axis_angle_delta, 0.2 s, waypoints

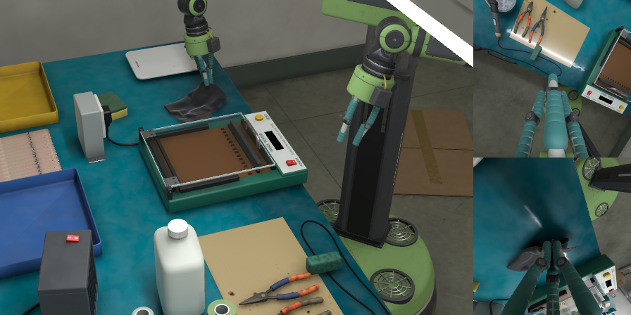R 102 -461 806, 6 22 -97, -72 69 11, 5. L 506 67 1037, 31 -21 -93, 12 -96 25, 30. Camera 1810 391 1974, -73 -32 -60, -42 91 2

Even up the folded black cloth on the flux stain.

right position: 0.5 0.0 1.0; rotation: 0.95 -0.25 0.17 3.4; gripper: 0.0
left position: 0.0 0.0 0.0
